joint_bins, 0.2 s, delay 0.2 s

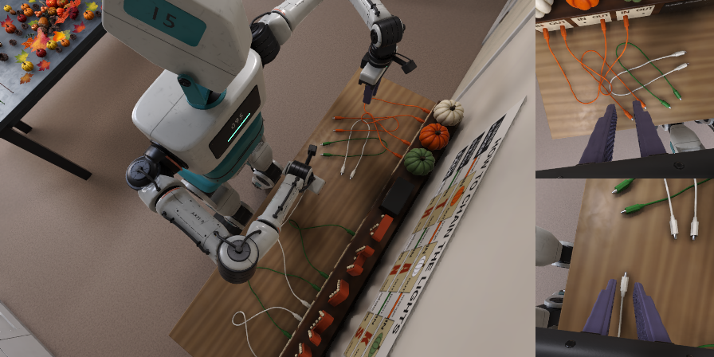R joints 96 10 -114 109 86 -51 8, 335 68 59, -1 26 -97, 100 3 0, 26. L joints 122 80 -108 120 99 -96 39, 369 369 232, 6 0 -100, 0 -100 0, 26. Torso joints 381. Base. Camera 493 -247 1123, -25 22 -94, 82 57 -9

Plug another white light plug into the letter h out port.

121 126 124 123 121 131 129 52 128 128 128 128 128 128 128 51 128 128 128 128
